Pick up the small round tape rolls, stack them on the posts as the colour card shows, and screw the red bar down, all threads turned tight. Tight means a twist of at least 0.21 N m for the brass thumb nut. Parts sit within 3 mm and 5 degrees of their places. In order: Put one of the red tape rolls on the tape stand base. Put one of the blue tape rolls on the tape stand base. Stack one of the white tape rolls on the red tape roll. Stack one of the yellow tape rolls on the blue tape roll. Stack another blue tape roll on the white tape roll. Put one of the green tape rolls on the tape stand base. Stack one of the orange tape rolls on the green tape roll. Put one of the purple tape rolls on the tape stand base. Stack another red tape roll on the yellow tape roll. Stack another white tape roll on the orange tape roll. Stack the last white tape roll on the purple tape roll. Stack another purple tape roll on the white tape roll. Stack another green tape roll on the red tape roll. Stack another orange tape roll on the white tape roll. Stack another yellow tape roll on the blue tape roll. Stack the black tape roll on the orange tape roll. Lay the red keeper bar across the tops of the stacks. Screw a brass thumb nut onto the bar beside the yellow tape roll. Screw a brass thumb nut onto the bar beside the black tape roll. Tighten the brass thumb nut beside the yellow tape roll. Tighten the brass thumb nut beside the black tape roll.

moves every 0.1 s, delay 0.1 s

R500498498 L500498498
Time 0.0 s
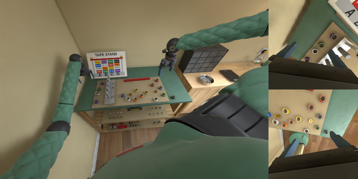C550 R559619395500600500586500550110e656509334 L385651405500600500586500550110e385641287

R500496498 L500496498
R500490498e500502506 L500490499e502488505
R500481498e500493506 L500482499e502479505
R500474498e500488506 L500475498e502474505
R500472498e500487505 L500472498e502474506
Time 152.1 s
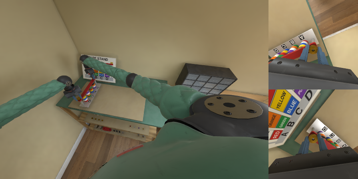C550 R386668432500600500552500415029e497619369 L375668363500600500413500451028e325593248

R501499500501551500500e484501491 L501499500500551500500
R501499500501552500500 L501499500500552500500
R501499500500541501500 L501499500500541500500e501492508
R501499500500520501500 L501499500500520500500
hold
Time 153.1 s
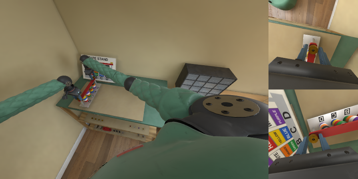C550 R386669432500600500480500402038e495622365 L375669363500600500403500523037e324589249

R501498498500496501500 L501497499500496500500
R502498498500479501500 L501497499500478500500
R502498499500459500500 L502497499501458500500
R502497500500450500500 L503498499500448501500
R501498499500448500500e495482509 L502499500500445500500
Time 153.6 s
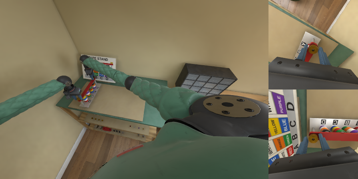C550 R386669432500600500529500404037e497621367 L375668362500600500404500472037e325592248

R501498499500448500500 L502499501500445500500e506513504
R502498500500448500500 L501499500500445500500
R502499499500448500500 L502498500500445501500
R502498499499449500500 L502499499500446501500
R501497499499448500500e491484505 L502498500500446500500e507514503
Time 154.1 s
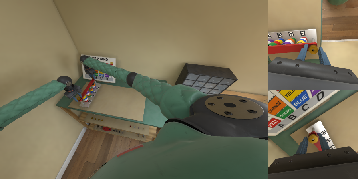C550 R386669431501600501595500468037e500615372 L376669363500600500472500404037e327598246

R502498499499447500500 L501499500500445500500
R502498500500448501500 L501499500500445500500
R502498500500448501500 L501499500500445500500
R502498499500449500500e489485503 L501499499500446500500e508515503
R501498498500448500500 L501498500500446500500
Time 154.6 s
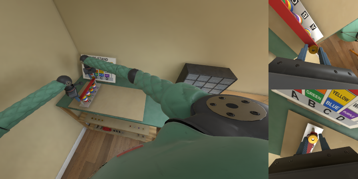C550 R387669431500600500580500560037e502610376 L375669363500600500567500425037e329605245

R501497500500447500500 L501498500500445500500
R502499499500448500500 L501499500500445500500
R502498500500448500500 L501499500500445500500e510517504
R502498500500448500500 L501498499500445501500
R501497499500448500500e487487501 L501498499500445501500
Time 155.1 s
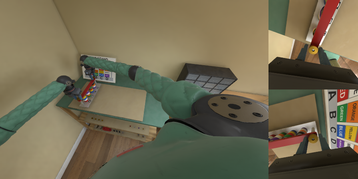C550 R387668432500600501497499600037e503605379 L375668363500600500599500517037e333613243

R501498498500448500500 L501499499500445500500
R501498500500448500500 L501499500500445500500
R502498500500448500500 L502499499500446500500e513518504
R502498500500447500500 L502499499500445500500
R502498500500448500500 L501498499500446500500
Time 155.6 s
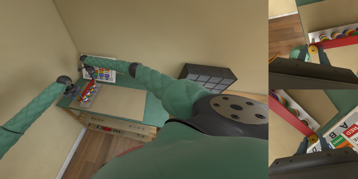C550 R387668432500600500416500554037e504601381 L375668363500600500538500593037e338623242

R501499499500449500500e486491498 L502499499500447500500
R501498499500449500500 L501498499500450501500
R502497500500449500500 L501498499500468501500
R502498499500449500500
R501498500500448500500
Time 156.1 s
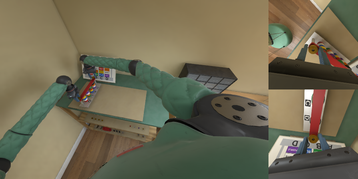C550 R386668432500600500407500462037e504597383 L375668363500600500471500596037e343632241

R501498499500452500500e485493497
R501498499500470500500 L501499499500500500500
R502498499500488500500
hold
hold
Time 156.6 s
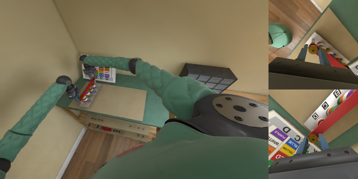C550 R386668432500600500434501425037e504594383 L375668362500600500471500596037e343632241

R501498500
hold
L502498500e501497507
L503498501
R502498499
hold
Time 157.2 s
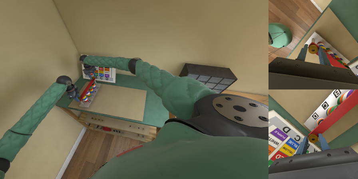C550 R386669432500600500434501425037e503595383 L375669363500600500471500596037e343631241

hold
hold
R501498499500500501480 L502498499500500500480
hold
R502498499500500500500
L501499500
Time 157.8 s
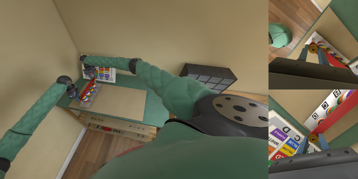C550 R386669432500600500434500425029e504595383 L375669363500600500471500596028e343631241

hold
hold
R502498499500512500500 L501499500500512501500
R502499499500532500500 L501499500500533500500
R502499499500546500500 L501499500500548500500
R502499499500552500500 L501499501500555500500e488479509
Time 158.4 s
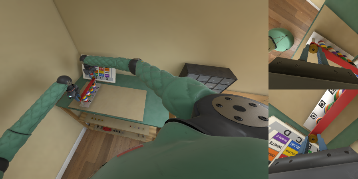C550 R386669432500600500415500448028e504597383 L375669363500600500501500600028e340627242

R502499499500552500500 L501499501500556500500
R502499499500553500500e486505492 L501499502501556500500
R502499499500552501500 L501499502501555500500
R502499499500553501500 L502499502501556500500
R502499499499553500500 L502499502501556500500
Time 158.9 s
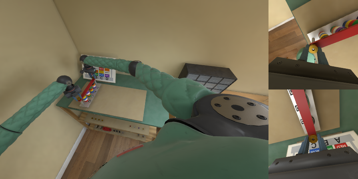C550 R386669432500600501408500540028e504600382 L375669363500600499585500552028e334617244

R502499499499552500500e485505492 L502499502501556500500e494482510
R502499499500551500500 L503499502501554500500
R502499499500551500500 L503499502501554500500
R502499499500552500500 L504499502501555500500
R502498499500552501500 L504499502501555500500
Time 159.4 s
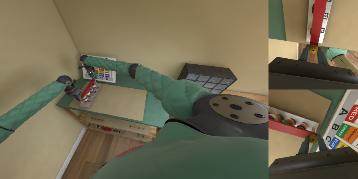C550 R387669432500600500481500598028e503605380 L375669363500600499590500455028e330608245

R502498499500552501500e485505492 L504499502501555500500e497486509
R501499499500551500500 L505499501501555500500e497486510
R501499499500551500500 L505499501501555500500e498488509
R501499499500552500500 L505499501500555499500e499489509
R501499499500551501500 L505499501500554499500
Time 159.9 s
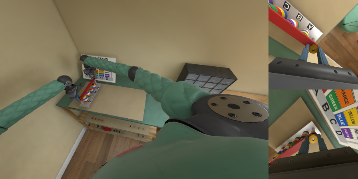C550 R387668432500600500569500572028e502609377 L375669363499600500511500401028e327599247

R502499499500552501500 L504499500500556499500
R501499499500552500500 L504499500500556499500
R501499499500553500500e483503490 L504499500500556499500
R501498499500552501500 L504499499500555500500
R501498499500552501500 L504499499500555500500e500490509
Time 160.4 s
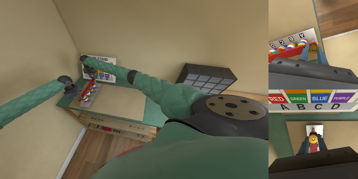C550 R387669432500600500599500485028e501614373 L376669363500600500422499438028e326593248

R501499499500552500500 L503499499500555499500e499489507
R501499499500552500500 L503499499500555499500
R501498499501551501500 L503498499500543500500
R501499500501551501500e483502490 L502498499500522500500
R501499500500552501500
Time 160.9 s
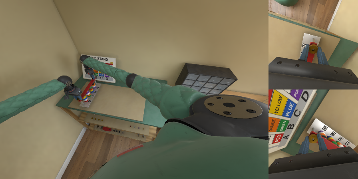C550 R387669432500600500544500410028e498619368 L376669363500600500402500521028e324588249

R501498500500552501500
R501498500500540500500
R501498500500520500500
hold
hold
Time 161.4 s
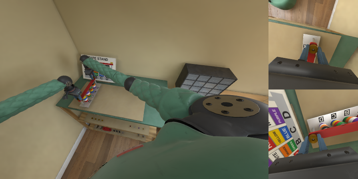C550 R387669432500600500480500402028e495623365 L376669363500600500403500522028e324588249

R501498500500499501510 L502498499500500500510
R501498500500499501509 L502498499500500500509
hold
R501498499
R501498499500496500500 L502499499500496500500
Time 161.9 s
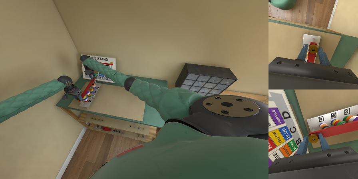C550 R387669432500600500480500402037e495623365 L376669363500600500403500523037e324588249

R501498499500479500500e492487505 L502499499500478500500
R501498499500460500500 L502498500500458500500
R503498500501450500500 L502498500500448500500
R502498500500449500500e495483508 L502499500500446500500e507512502
R502498499500448500500 L502499499500445500500
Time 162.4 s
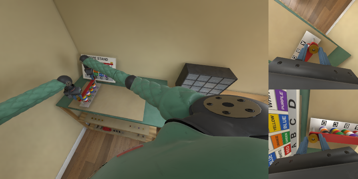C550 R387669432500600501538500407037e498619369 L376668363500600500407500463037e325593248

R502497499500447500500 L501498500500445500500
R502499499499449500500 L502500500500446500500
R501497499499447500500e491482506 L501498500500444501500e507514504
R501498499500449500500 L501499500500446501500
R502498500500448501500 L501498500500446500500
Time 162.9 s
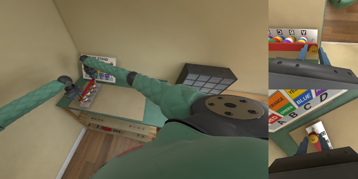C550 R386669431501600501598500478037e501613374 L376669363500600500483500402037e327599247

R502498500499448500500 L502499500500445500500
R502498499499448500500 L502498500500446500500e508514504
R501498498500449500500 L502499499500446500500
R502498499500449500500e490486503 L501498500500446500500
R502497500500448500500 L501499500500445500500
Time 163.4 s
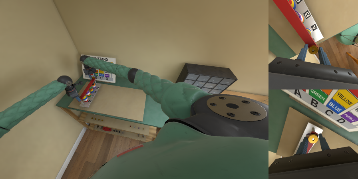C550 R386669431500600500574500567037e502609377 L376669363500600500574500433037e330607245

R502498501500448500500 L501498500500446500500
R501498499500449500500 L501499500500447500500e510515504
R501498499500448500500 L501499499500446501500
R502498499500449500500 L501498499500446501500
R502499499499449500500 L501499499500446500500
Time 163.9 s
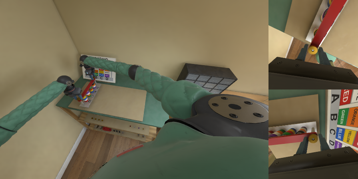C550 R387669432500600501486499599037e503604379 L376669363500600500596500527037e334616243

R501498500500449500500e487488500 L501498500500446500500e511518504
R501497500500449500500 L501499499500446500500
R502497500500447500500 L501499499500445500500
R502498499500448500500 L501499498500446500500
R501498499500448500500 L502498499500445501500e516519504
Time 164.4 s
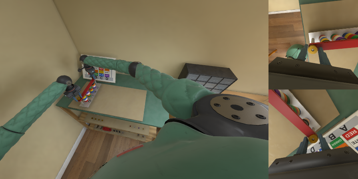C550 R387669432500600500412500547037e504599381 L375669363501600500530500596037e339625242

R501498500500447500500 L502498499500448501500
R502498500500447500500 L501499500500467500500
R502499499500449500500e487493498 L502499500500489500500
R501499499500449500500 L501498500
R501497500500452500500
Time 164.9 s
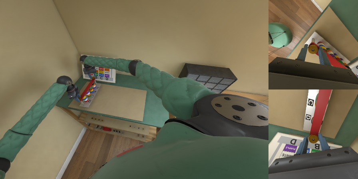C550 R386669432500600501411501454037e504595383 L375669363500600500471500596037e343631241

R501498499499469500500 L501498499
hold
hold
hold
R502498499500500500480 L502498500500500500480
hold
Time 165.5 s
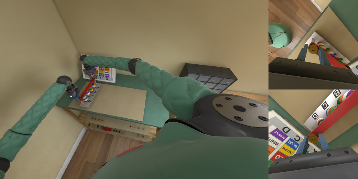C550 R386669432500600500434500425037e503595383 L375669363500600500471500596037e343631241

hold
hold
hold
hold
R502499499500512501500 L501499500501512501500
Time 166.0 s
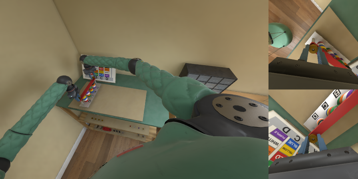C550 R386669432500600500434500425028e503595383 L375669363500600500471501596028e343631241

R502499499500532501500 L501499500501533501500e492485507
R502499499500546500500 L501499501500548500500
R502499499500552500500e487506492 L501499501500555500500
R502499499500552500500 L501499501500555500500
R502499499500553500500 L501499501500556500500
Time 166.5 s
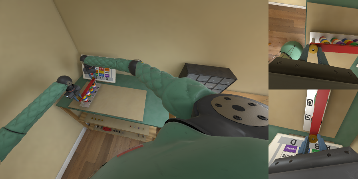C550 R386669432500600500400500493028e504598383 L375669363500600499550500587028e337622243

R502499499500553500500 L501499502501555500500
R502499499500553500500e486505492 L501499502501555500500e492481509
R502499499500553500500 L502499502501555500500
R501499499500552501500 L502499502501555500500
R501499499500553501500 L502499502501556500500
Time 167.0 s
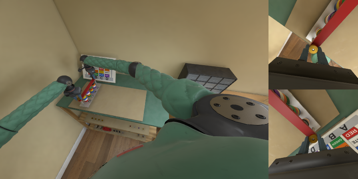C550 R387669432500600501437500577028e503602381 L375669363500600499600500505028e332612245

R501499499500553501500e486506492 L503499502501556500500
R501499499500552501500 L503499502501554500500
R501499499500552501500 L504498502501555500500e497486509
R501499499500552501500 L504498502501556500500e497485509
R501499499500553501500 L504498501501556500500e497486509
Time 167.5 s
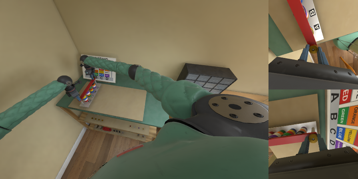C550 R387669432500600500527500596028e503606379 L375669363500600499557500418028e329604246

R501499499500553501500 L504498501501555500500e498488509
R501499499500552501500 L504498501500555500500e499489509
R501499499500552500500 L504498500500555500500e499489509
R501499499500552500500 L504498500500556499500e499490508
R501499499500552501500 L504498500500555499500e500491508
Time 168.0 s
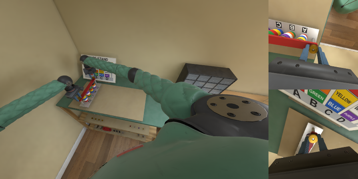C550 R387669432501600500595500533028e502611376 L375669363500600500462500408028e326596248

R501499500500552501500 L504498500500556500500e500491508
R501499500500551501500 L504498499500555500500e500491508
R501499500501551500500 L503498499500554500500e500491508
R501499500501553500500 L503498499500556499500
R501499500500552501500 L502498499500555500500
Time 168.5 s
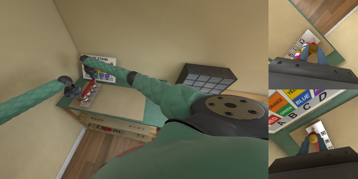C550 R387669432501600500581500441028e500616371 L376669363500600500401500484028e325590249

R501499500500552501500e483503490 L502498499500542500500
R502499500500552501500 L502498499500521500500
R502499500501551500500
R502499500501552500500
R502499500500540500500
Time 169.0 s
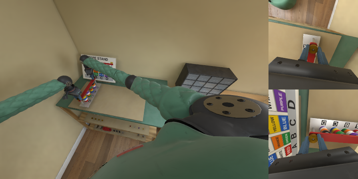C550 R387669432500600500497500400028e496621366 L376669363500600500403500522028e324588249

R502499500500520500500
hold
hold
R502499500500499500510 L502498499500500500510
R502499500500499500509 L502498499500500500509
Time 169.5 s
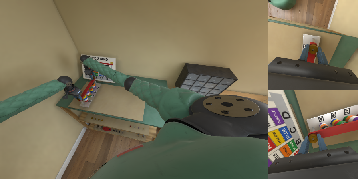C550 R387669432500600500480500402028e495622365 L376669363500600500403500523031e324588249

hold
R501498499
R501497499500496501500e491489502 L501499500500496500500
R501497499500479501500e493486505 L501499499500478500500
R502498499500460500500 L502498499500458500500
